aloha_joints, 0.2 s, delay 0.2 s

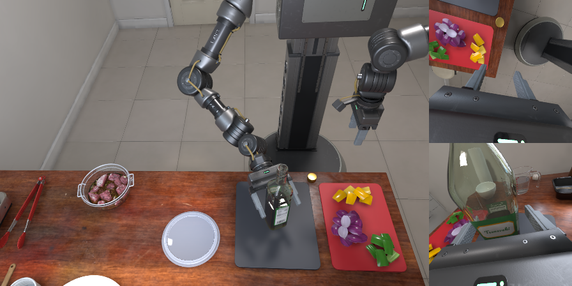R joints 34 37 -67 90 17 -20 51, 666 -192 124, 89 37 -26, 38 -93 -1, 100. L joints 100 5 -108 104 -71 5 98, 459 41 215, 0 0 -100, -100 0 0, 59. Torso joints 793. Camera 1135 -288 963, -65 -10 -76, -6 100 -8
[1.743, 0.091, -1.889, 1.818, -1.233, 0.094, 1.719, 0.54, 0.587, 0.648, -1.170, 1.563, 0.295, -0.343, 0.892, 0.91, 0.793]

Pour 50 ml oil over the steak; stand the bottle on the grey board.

[1.744, 0.090, -1.889, 1.819, -1.234, 0.094, 1.721, 0.54, 0.517, 0.744, -1.161, 1.731, 0.342, -0.394, 0.858, 0.95, 0.793]
